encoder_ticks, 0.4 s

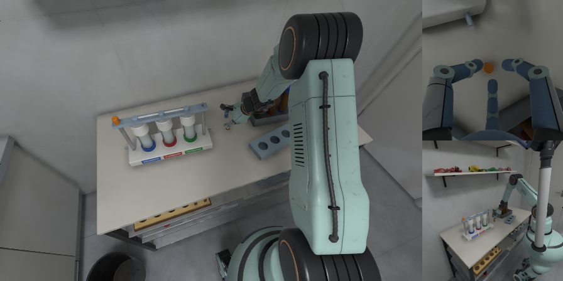R joints 18 43 104 77 24 -38, 568 -88 65, 43 25 -87, 62 -78 8, 35, tips 0 -26 146, 22 13 147, -22 13 147. Torso joints 305. Base. Head -19 55. Camera 38 186 747, 54 -19 -82, -33 -95 0
2248,2540,3233,2922,2322,1616,35,0,-26,146,22,13,147,-22,13,147,305,0,0,2048,1831,2674

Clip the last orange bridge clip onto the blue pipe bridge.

2210,2545,3158,2492,2321,1686,35,0,-26,146,22,13,146,-22,13,147,305,0,0,2048,1831,2674
